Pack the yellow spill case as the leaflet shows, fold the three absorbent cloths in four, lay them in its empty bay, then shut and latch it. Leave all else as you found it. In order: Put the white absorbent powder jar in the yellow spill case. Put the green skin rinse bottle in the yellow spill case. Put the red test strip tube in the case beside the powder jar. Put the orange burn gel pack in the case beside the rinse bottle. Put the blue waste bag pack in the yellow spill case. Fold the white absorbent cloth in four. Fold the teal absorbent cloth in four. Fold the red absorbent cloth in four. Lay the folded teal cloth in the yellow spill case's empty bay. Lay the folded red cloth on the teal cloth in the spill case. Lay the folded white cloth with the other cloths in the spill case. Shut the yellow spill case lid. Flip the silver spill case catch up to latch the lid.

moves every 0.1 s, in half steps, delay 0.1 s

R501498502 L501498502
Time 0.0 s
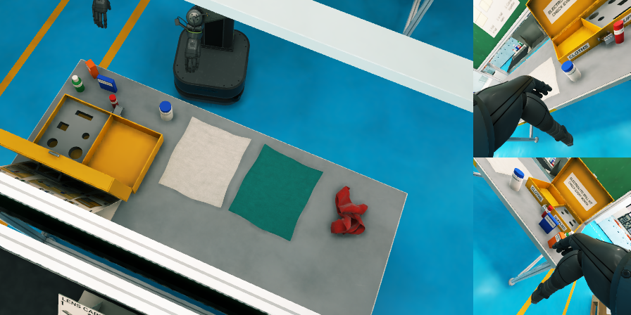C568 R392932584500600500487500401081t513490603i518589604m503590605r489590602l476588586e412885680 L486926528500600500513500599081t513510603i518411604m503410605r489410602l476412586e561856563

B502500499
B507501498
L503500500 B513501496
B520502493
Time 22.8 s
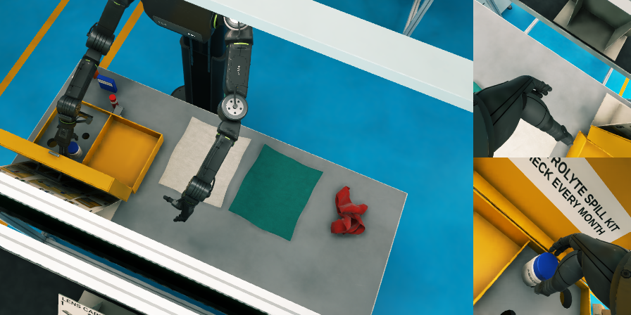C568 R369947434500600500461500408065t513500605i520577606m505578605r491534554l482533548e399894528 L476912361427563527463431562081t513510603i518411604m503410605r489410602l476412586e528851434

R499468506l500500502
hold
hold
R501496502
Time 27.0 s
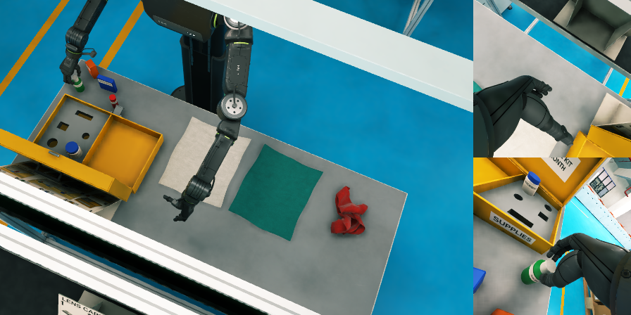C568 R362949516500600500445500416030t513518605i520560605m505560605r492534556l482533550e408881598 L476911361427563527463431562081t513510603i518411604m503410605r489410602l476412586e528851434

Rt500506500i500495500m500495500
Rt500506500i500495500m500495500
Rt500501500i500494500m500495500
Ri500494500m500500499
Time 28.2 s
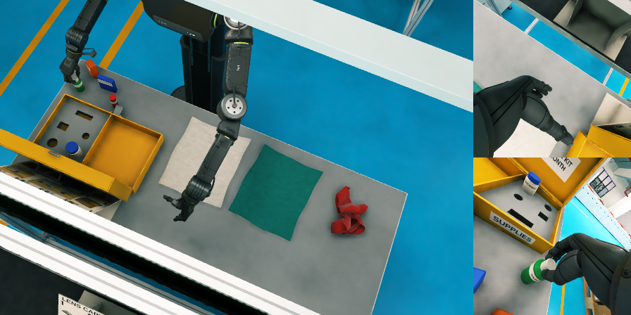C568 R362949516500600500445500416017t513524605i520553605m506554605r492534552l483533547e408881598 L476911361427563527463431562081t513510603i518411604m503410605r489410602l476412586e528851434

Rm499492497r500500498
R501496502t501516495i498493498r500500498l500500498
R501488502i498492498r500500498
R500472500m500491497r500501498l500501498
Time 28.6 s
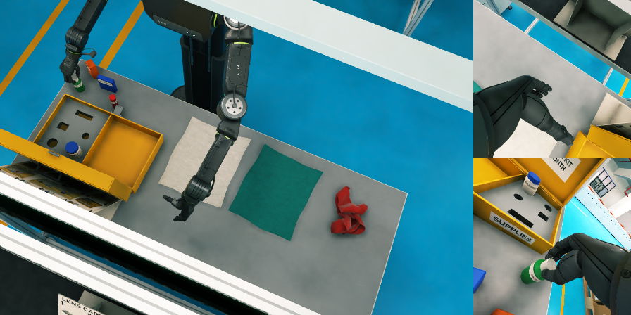C568 R362949516500600500445500416017t513524605i520553605m505554605r492533550l482533545e408881598 L476911361427563527463431562081t513510603i518411604m503410605r489410602l476412586e528851434

R502444499t501516495i499492497
R499420493
R497408477r499501499l500501499
R492410458t501518494i499491497m500490496
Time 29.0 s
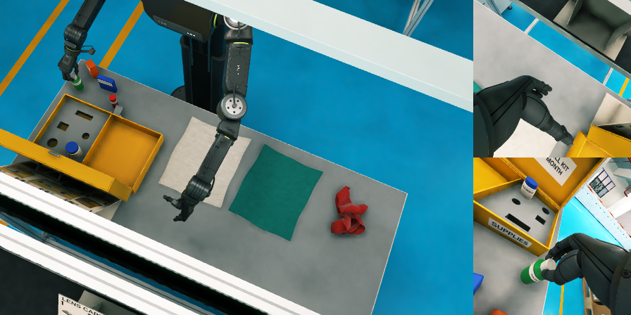C568 R362943515500600500445500417017t513524605i520553605m505554606r492534548l482534543e407879600 L476911361427563527463431562081t513510603i518411604m503410605r489410602l476412586e528851434

R486426434
R481444415r500501499
R476466404500498500500m499490496
R474480398500496500500
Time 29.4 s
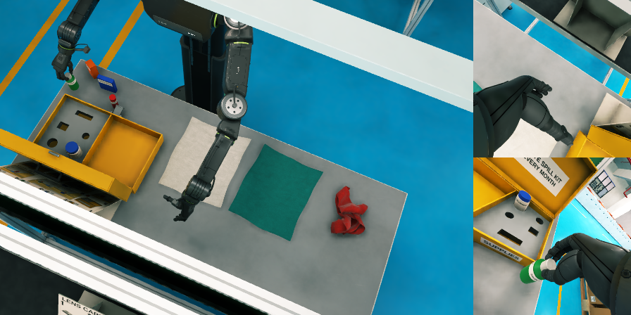C568 R360931507500600500445500416017t513524605i521553605m506554606r491535547l482535543e401879595 L476911362427563527463431562081t513510603i518411604m503410605r489410602l476412586e528851434

R474490395500494500500
R474494395498492501500
R473496393498490501500
R473496393498488501500
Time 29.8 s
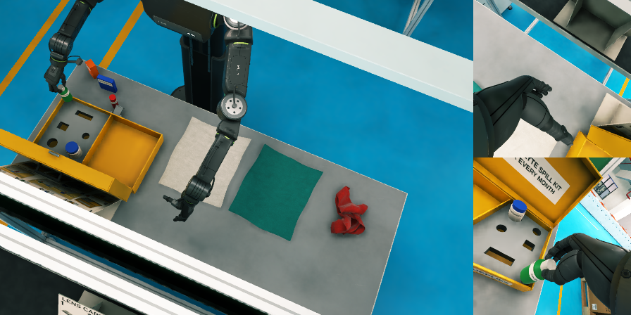C568 R355929490501600500447500415016t513525605i521553605m505554606r492536547l482535543e392883581 L476911361427563527463431562081t513510603i518411604m503410605r489410602l476412586e528851434

R475498392498488501500
R475498392498488501500
R475498392498490501500
R476500394
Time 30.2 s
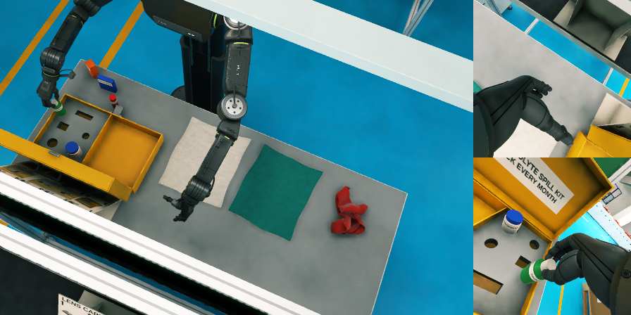C568 R351929473500600500453500412016t513525605i521553605m505554606r492536547l482535543e385885565 L476911361427563527463431562081t513510603i518411604m503410605r489410602l476412586e528851434

R476504394
R477510395
R478526402498498501500
R481542415
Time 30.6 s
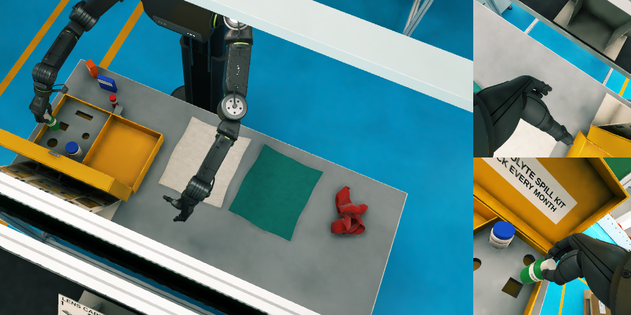C568 R346930457500600500455500411016t513525605i521553605m505554606r492536547l482535543e384886548 L476912361427563527463431562081t513510603i518411604m503410605r489410602l476412586e528851434

R489548442
R496542467
R500528487
hold
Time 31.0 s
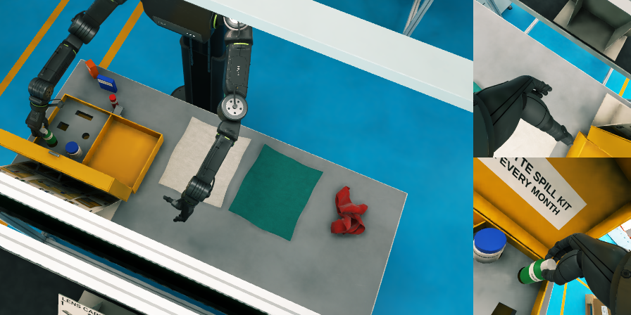C568 R344937445500600500456500410016t513525605i521553605m505554606r492536547l482535543e385886534 L476912361427563527463431562081t513510603i518411604m503410605r489410602l476412586e528851434

hold
hold
hold
hold
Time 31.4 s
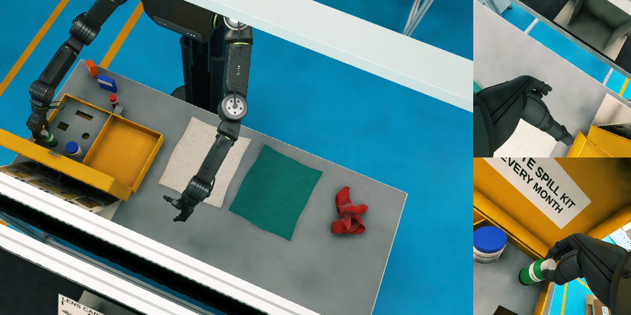C568 R344939445500600499456500410016t513525605i521553605m505554606r492536547l482535543e386886533 L476911361427563527463431562081t513510603i518411604m503410605r489410602l476412586e528851434

R501500502
R501504502
R503512503
R504518502
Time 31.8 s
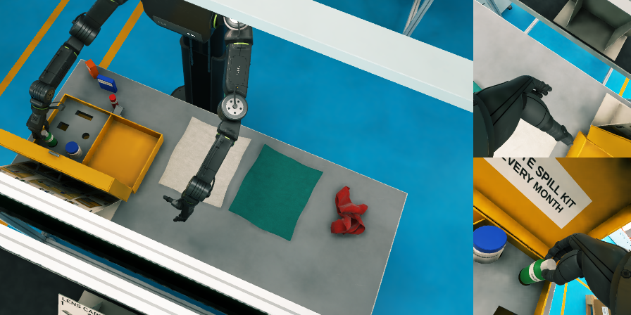C568 R343939445500600499456499410016t513525605i521553605m505554606r492536547l482535543e386886533 L476912361427563527463431562081t513510603i518411604m503410605r489410602l476412586e528851434

R504522502
R501524502
R501524502
R501524502
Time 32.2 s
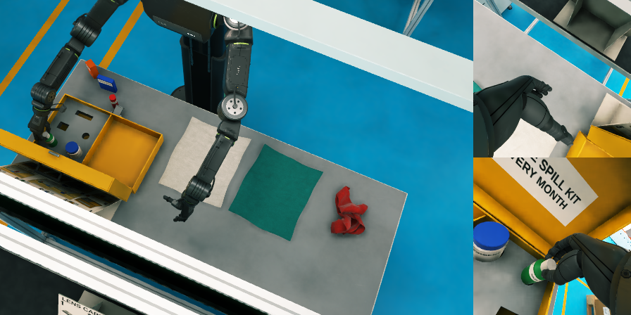C568 R344943445500600499456499410016t513525605i521553605m505554606r492536547l482535543e387887532 L476912361427563527463431562081t513510603i518411604m503410605r489410602l476412586e528851434

R501524502
R501522502
R503518503
R503514503
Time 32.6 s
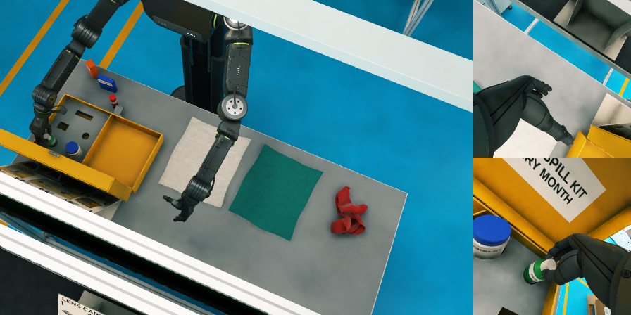C568 R343947445500600499456499410016t513525605i521553605m505554606r492536547l482535543e388887531 L476912361427563527463431562081t513510603i518411604m503410605r489410602l476412586e528851434

hold
hold
hold
hold
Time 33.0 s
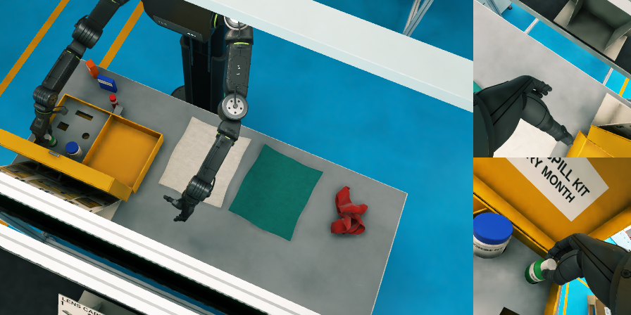C568 R344948445500600499456499410016t513525605i521552605m505554605r492536547l482535543e388887530 L476911361427563527463431562081t513510603i518411604m503410605r489410602l476412586e528851434

Rt501514496i498493498m500492497
Rt500505499i499498499m500497499
Rt500499500i500501500m500501500
Rt500499500i500502500m500502500
R501502502t500499500i500502500m500502500
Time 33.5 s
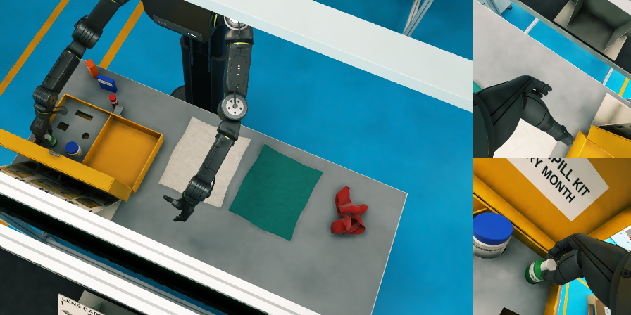C568 R344948445500600499456499410019t513523605i521553605m505555605r492536547l482535543e388887530 L476912361427563527463431562081t513510603i518411604m503410605r489410602l476412586e528851434

Rt500498500i500502500m500503500
R501498502t500495500i500506500m500505500r500499501l500500501
Rt500490499i500511500m500510500r500498503l501498502
Rt500491500r500499505l500499504
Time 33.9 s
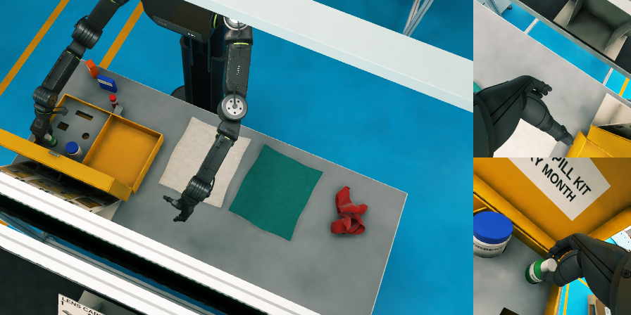C568 R344949445500600499456499410027t513519605i521558605m505559605r492535547l482535543e388887530 L476912361427563527463431562081t513510603i518411604m503410605r489410602l476412586e528851434

Rt500494500l500499503
Rr500500502
Ri499501500r500500502l501499504
R503496503
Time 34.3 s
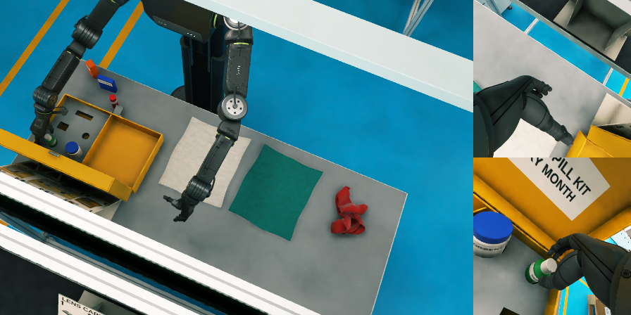C568 R344949445500600499456499410042t513512605i521566605m505566605r492534552l482533546e388887530 L476912361427563527463431562081t513510603i518411604m503410605r489410602l476412586e528851434

R503482503r500500502
R504468505r500500502
R505456506
R505454506
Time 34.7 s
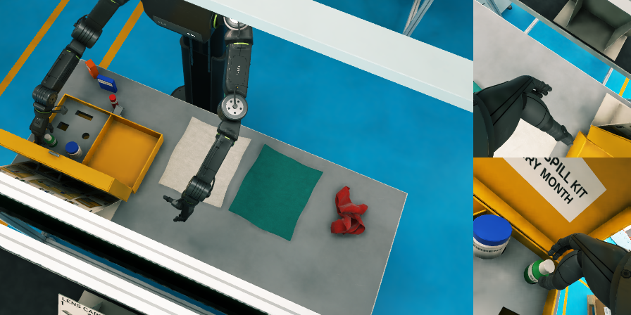C568 R344946445500600499456499410042t513512605i520566605m505566605r492534554l482532550e388887531 L476912361427563527463431562081t513510603i518411604m503410605r489410602l476412586e528851434

R504464505r500500501
hold
hold
hold
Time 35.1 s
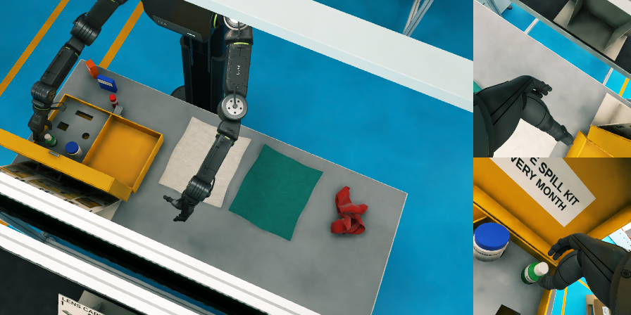C568 R344941445500600499456499410042t513512605i520566605m505566605r492534555l482532550e387887533 L476911361427563527463431562081t513510603i518411604m503410605r489410602l476412586e528851434

hold
R510492510
R519486521t500499500i500501501m500501500
R540478540
R558472556i500501500m500502500
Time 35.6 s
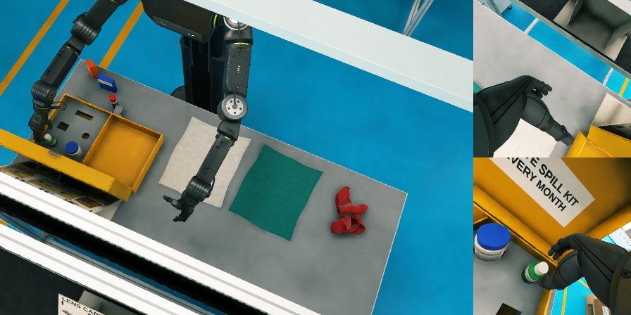C568 R345940446500600499456499410043t513512605i520567605m505567605r492534555l482532550e387887535 L476912361427563527463431562081t513510603i518411604m503410605r489410602l476412586e528851434

R575476571m500501500
R583484577502498499500t500499500i500501500m500501500
R588494578502496499500i500501500
R591498578502494499500i500501500m500501500
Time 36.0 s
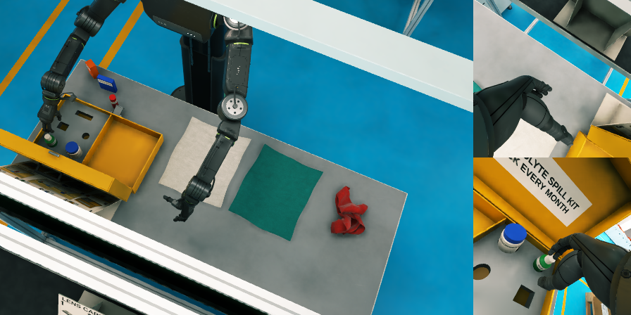C568 R355937455499600499456499410045t513511605i520568605m505568605r492534555l482532550e388890548 L476911361427563527463431562081t513510603i518411604m503410605r489410602l476412586e528851434

R594502575
R594502575499494498500t500499500i500501500
R594504575499492498500
R594504575502490499500
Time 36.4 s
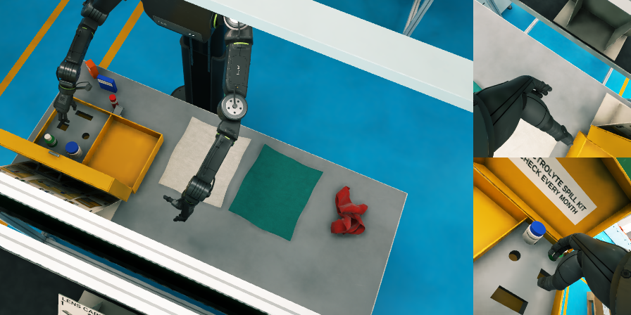C568 R369937467500600500458499409046t513510605i520569605m505569605r492534555l482532550e393892563 L476912361427563527463431562081t513510603i518411604m503410605r489410602l476412586e528851434

R593504574502490499500
R593506574502492499500
R593508574500492500500
R593510574
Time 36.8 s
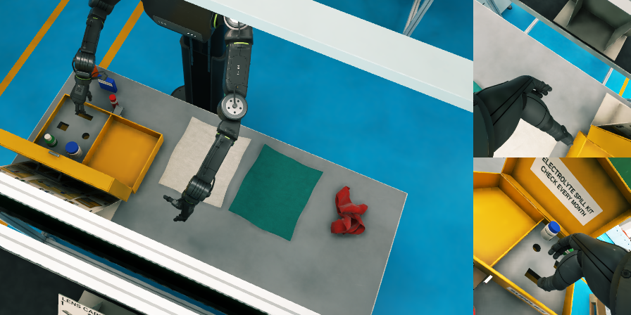C568 R383938479500600500463500407047t513510605i520569605m505569605r492534555l482532550e398891576 L476911361427563527463431562081t513510603i518411604m503410605r489410602l476412586e528851434

R590518574
R585528570500498497500
R569552557
R551572544
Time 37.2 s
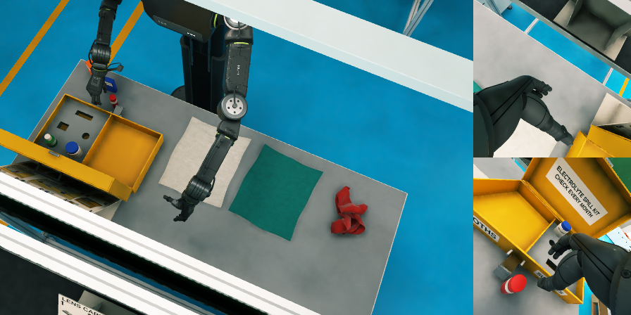C568 R397940490499600499465499406047t513510605i520569605m505569605r492534555l482532550e408890587 L476911361427563527463431562081t513510603i518411604m503410605r489410602l476412586e528851434

R530574527
R514560514
R506536508
R503518503
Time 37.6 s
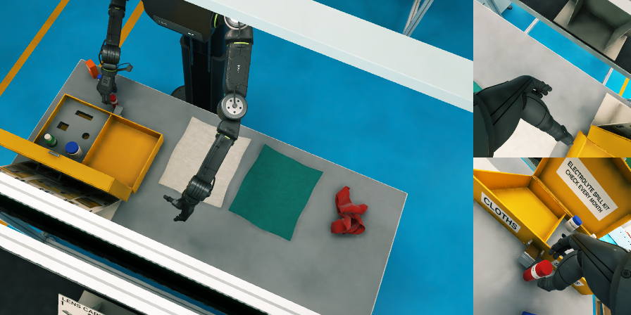C568 R403951495500600500465500406047t513510605i520569605m505569605r492534555l482532550e414890590 L476911361427563527463431562081t513510603i518411604m503410605r489410602l476412586e528851434

hold
hold
hold
hold
hold
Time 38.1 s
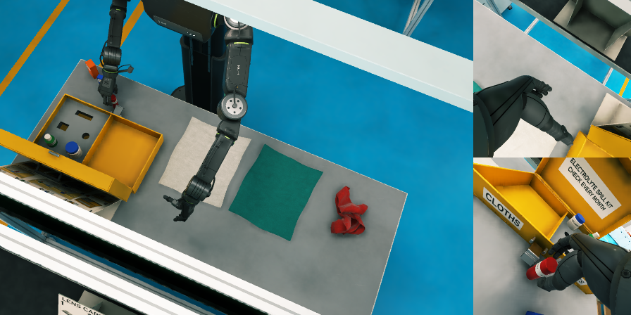C568 R403953495501600500465500406047t513510605i520569605m505569605r492534555l482532550e415891590 L476911361427563527463431562081t513510603i518411604m503410605r489410602l476412586e528851434

hold
R498500501
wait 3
Rt500503500i500497500m500497500
Rt500505500i500495500m500495500
Rm500495500
Rt500504500i500495500m500495500
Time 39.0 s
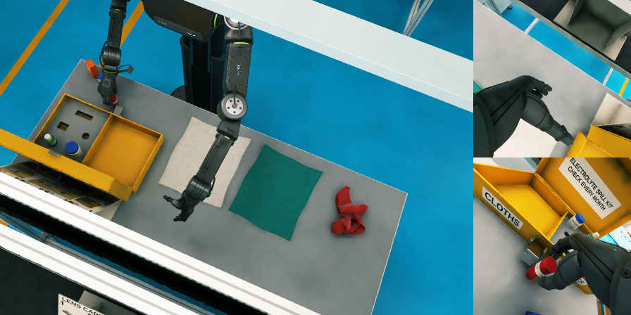C568 R403953495501600500465500406041t513512605i520566606m505566605r492534555l482532550e415891590 L476911361427563527463431562081t513510603i518411604m503410605r489410602l476412586e528851434

Rt500504500i500495500m500495500
Rt500504500i500495500m500495500
Rt500504500i500495500m500495500
Rt500505500i500494500m500495500
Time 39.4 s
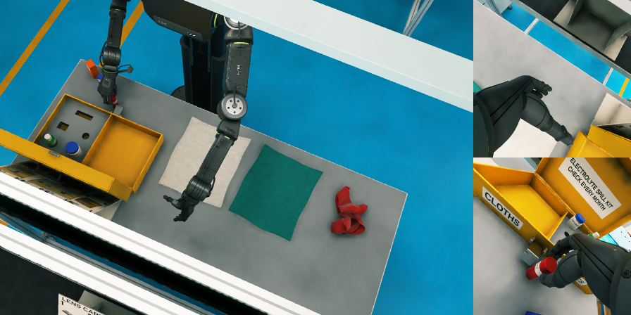C568 R403953495501600500465500406030t513517605i520560606m505560605r492534555l482532550e415891590 L476911361427563527463431562081t513510603i518411604m503410605r489410602l476412586e528851434

Rt500505500i500494500m500495500
Rt500506500i500494500m500495500
Rt500502499i500498499m500499499
Rt500508498i500496499m500497499
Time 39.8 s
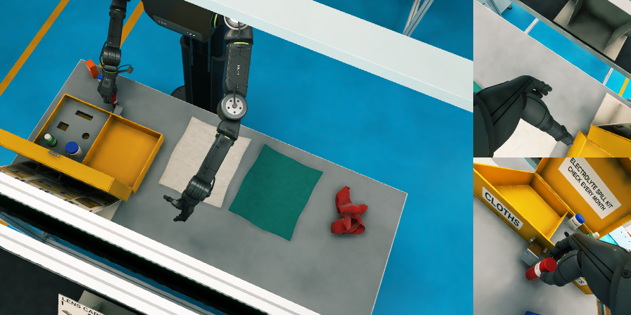C568 R403953495501600500465500406023t513519605i520555606m505555606r492534555l482532550e415891590 L476911361427563527463431562081t513510603i518411604m503410605r489410602l476412586e528851434

Rt501514496i499494498m500495498r500500497l500500498
Rt501517496i499492498m500493498
Rm500493497l501500498
Ri499491497m500492497r500500498l501501498
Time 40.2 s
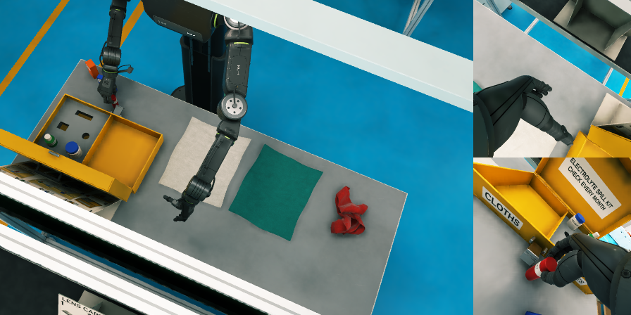C568 R403953495501600500465500406022t513521604i520555606m505555605r492534553l482532548e415891590 L476911361427563527463431562081t513510603i518411604m503410605r489410602l476412586e528851434

Rr500500498
Rr500500498l500500498
Rt502516496i498492498r500500498l500500498
hold
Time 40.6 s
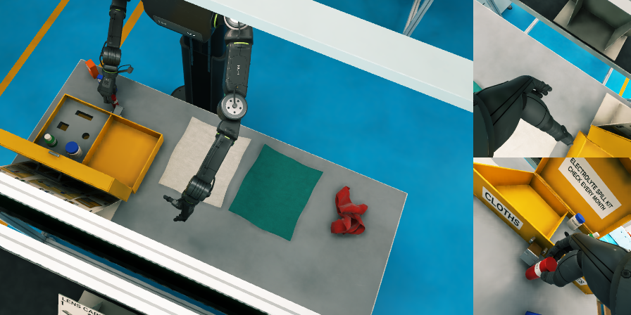C568 R403953495501600500465500406021t513521605i521555605m505555605r492534551l483533546e415891590 L476911361427563527463431562081t513510603i518411604m503410605r489410602l476412586e528851434

Rr500500498l500500498
R501496502
R501488502
R500474503r500501499l500501499
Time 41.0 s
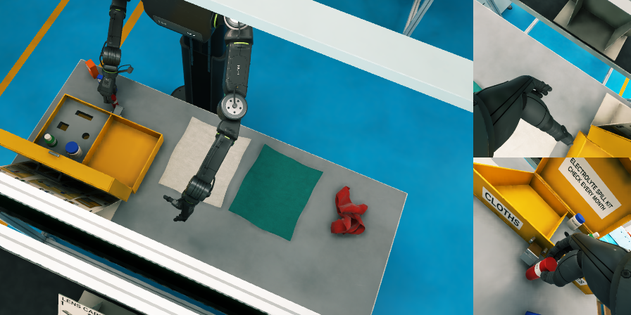C568 R403953495501600500465500406021t513521605i520555605m505555605r492534549l482533544e415891590 L476911361427563527463431562081t513510603i518411604m503410605r489410602l476412586e528851434

R498450504
R497426503
R491412492500502500500
R482410478500506500500r499501499l500501499
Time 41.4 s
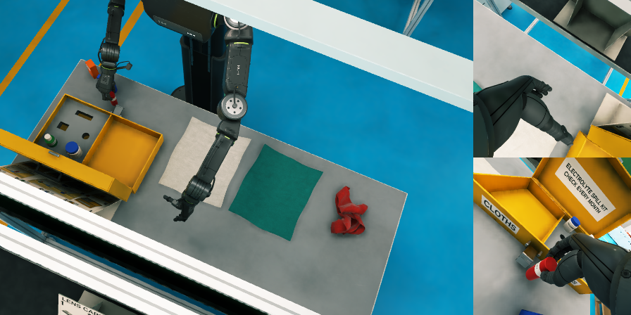C568 R403945495501600500465500406021t513521605i520555605m505555605r492535548l482534543e413889591 L476911361427563527463431562081t513510603i518411604m503410605r489410602l476412586e528851434

R472426459500512500500
R461444439500520500500
R452466425500524500500
R449480418500526500500
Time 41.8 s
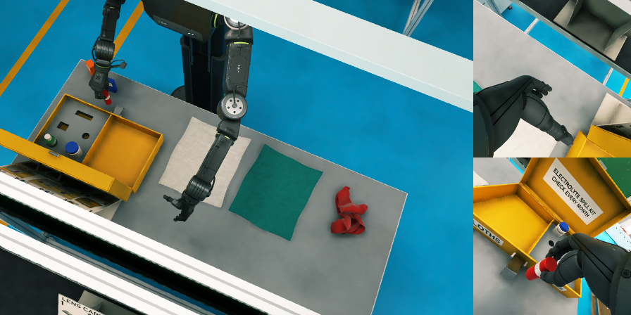C568 R398934489501600500459500409021t513521605i520555605m505555605r491536547l482535543e410891587 L476911361427563527463431562081t513510603i518411604m503410605r489410602l476412586e528851434

R448492413498524501500
R448496413498524501500
R448500413498522501500
R448500413498522501500
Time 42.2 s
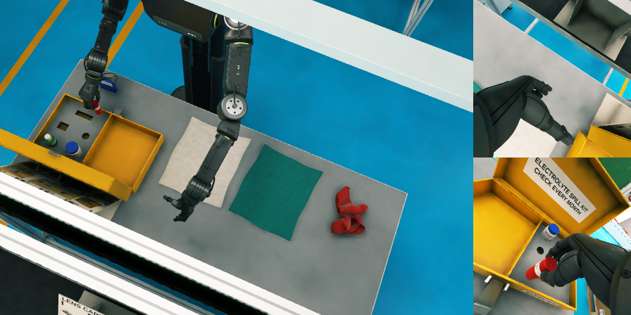C568 R390933475501600500447500415021t513521605i520555605m505555605r491536547l482535542e409897572 L476912361427563527463431562081t513510603i518411604m503410605r489410602l476412586e528851434

R448504413501520502500
R448510413498520501500
R454528421500516500500
R462542433498514501500
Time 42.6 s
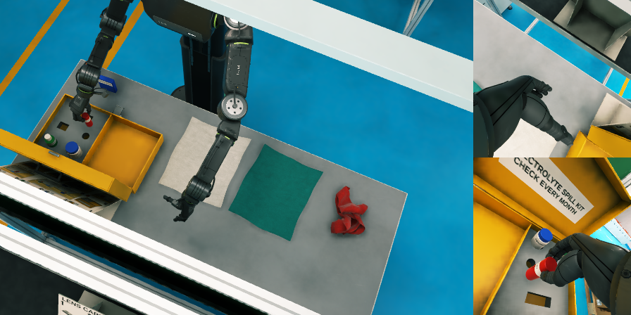C568 R381934461500600500438500422021t513521605i520555605m505555605r491536547l482535542e408901556 L476912361427563527463431562081t513510603i518411604m503410605r489410602l476412586e528851434

R475546456
R487542477
R497528493
hold
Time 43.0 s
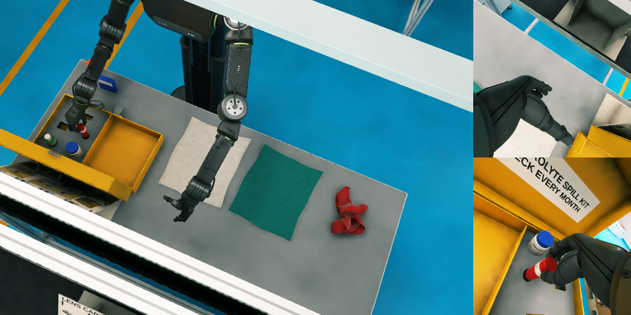C568 R377941454500600500434500425021t513521605i520555606m505555605r491536547l482535542e408901546 L476912361427563527463431562081t513510603i518411604m503410605r489410602l476412586e528851434

hold
hold
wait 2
R500502503
R500506503
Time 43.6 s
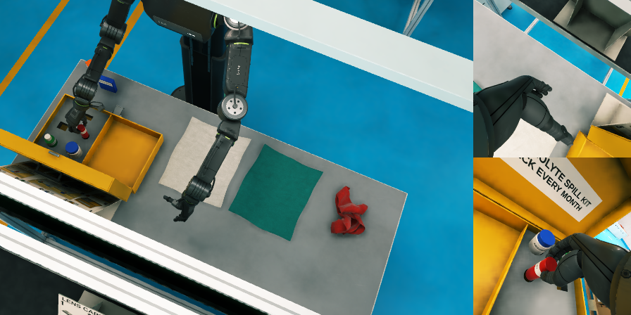C568 R377943453500600499434500425021t513521605i520555605m505555605r491536547l482535542e409901546 L476912361427563527463431562081t513510603i518411604m503410605r489410602l476412586e528851434

R500512503
R501518502
R501522502
R501524502
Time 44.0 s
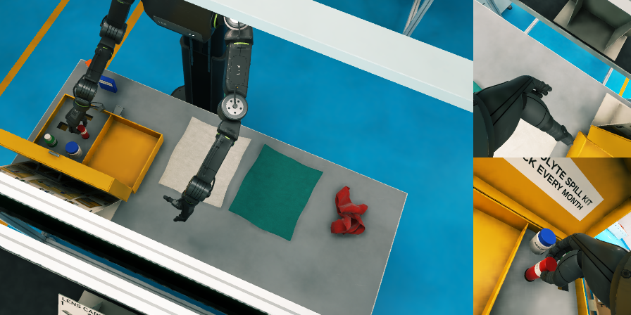C568 R377944454500600499434500425021t513521605i520555606m505555605r491536547l482535542e409901546 L476912361427563527463431562081t513510603i518411604m503410605r489410602l476412586e528851434

R501526502
R500526503
R500526503
R500524503
